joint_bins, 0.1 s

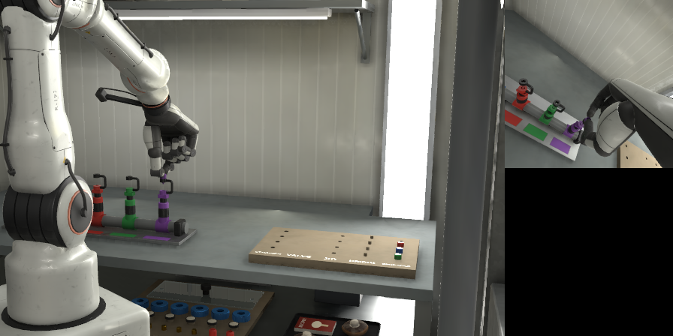R joints -28 -10 126 -6 30 -10, 488 260 149, 1 1 -100, 87 49 1, 0, tips 23 51 154, 26 81 156, 10 64 89, -14 61 80, -32 60 73. Torso joints 459. Base. Camera -445 -993 472, 69 70 -19, 71 -70 1

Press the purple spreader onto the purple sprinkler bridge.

128 128 128 128 128 128 0 128 128 128 128 128 128 128 128 128 128 128 128 128 128 128 128 128 128 128
